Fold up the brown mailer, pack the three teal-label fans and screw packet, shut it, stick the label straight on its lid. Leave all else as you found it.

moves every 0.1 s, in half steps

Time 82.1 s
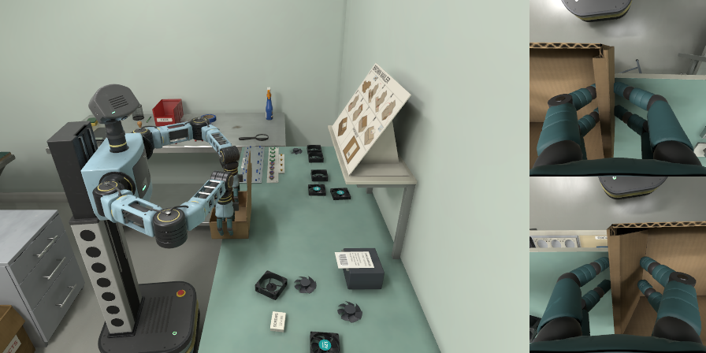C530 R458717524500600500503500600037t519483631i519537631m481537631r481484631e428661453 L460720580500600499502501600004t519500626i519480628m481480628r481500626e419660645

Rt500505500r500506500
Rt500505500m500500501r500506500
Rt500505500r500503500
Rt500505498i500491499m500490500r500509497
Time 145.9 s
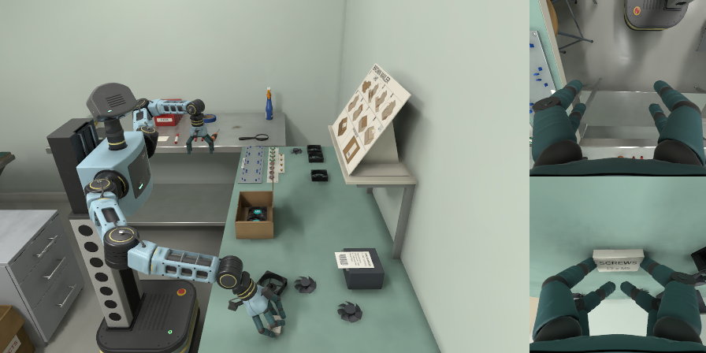C530 R504722421557582493512500599053t518466630i519536631m481512626r481488626e398663436 L415692652500600500400500501095t519556631i519445631m481444631r481555631e343646677

Rt500508500i500486499m500511504r500489504
R497498499t500506500i500489499m500512503r500488503
R500488500t500505500i500490499m500510502r500491502
R496472501m500506501
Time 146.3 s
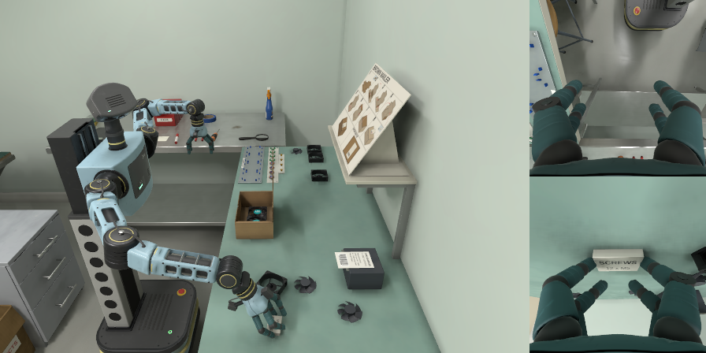C530 R504721421557582493512500599055t518465631i519536631m481525630r481476630e398663436 L415692652500600500400500501095t519556631i519445631m481444631r481555631e343646677

R481442503t500509499i500485498m500498500r500502500
R462418508t500514498i500478496m500489497r500510497
R443404523500494500500t500518496i500472493m500484495r500516495
R433404544499488503500i500473494m500488496r500512496
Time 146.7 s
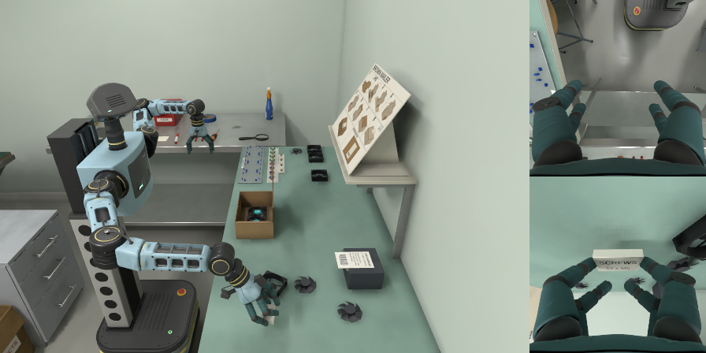C530 R498709423557582494511500599053t518466631i519536631m481514627r481486627e392660432 L415692652500600500400500501095t519556631i519445631m481444631r481555631e343646677

R438428584498474508500t500514497i500478495m500498499r500502499
R452454620496460512500t500510499i500483497m500507502r500493502e473482492
R464474648495450515500t500508499i500486498m500511503r500490503
R469482660495446515500t500506499i500488498m500511503r500490503
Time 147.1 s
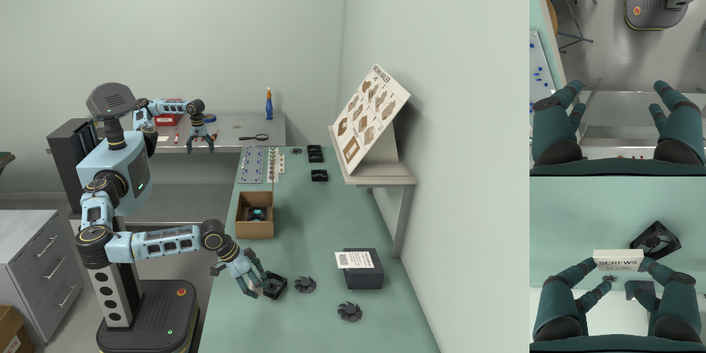C530 R491701442553585503490503599054t518466631i519536631m481519629r481482628e385657430 L415692652500600500400500501095t519556631i519445631m481444631r481555631e343646677

R468484662497444517500t500505500i500490499m500508502r500491502
R466486663498444516500t500507499i500488498m500503501r500496501
R466486663499444513500t500511499i500482497m500496499r500504499
R466486663499444510500t500516497i500475495m500488497r500512497e539484520
